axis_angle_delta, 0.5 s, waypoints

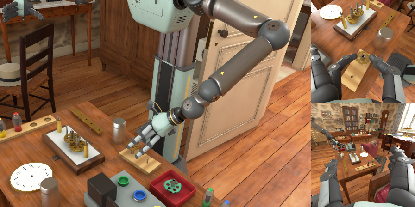R 535 -346 358, 41 91 -7, 91 -40 8, 126, tips 0 -75 145, 23 74 147, 0 74 147, -23 74 147. L 464 355 109, 42 -61 -67, -83 -55 -1, 29, tips 0 24 145, 23 -103 129, 0 -22 147, -23 -102 129. Base. Camera 1090 978 791, -64 -57 -52, -71 70 10

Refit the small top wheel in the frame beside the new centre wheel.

right position: 0.0 0.0 0.0
left position: -0.7 0.8 -0.5; rotation: -0.31 0.33 0.89 1.0; gripper: 2.9; thumb: 0.0 -0.1 0.0; index: 0.0 0.0 0.0; middle: 0.0 0.0 0.0; ring: 0.0 0.0 0.0
base: 0.0 0.0 0.0
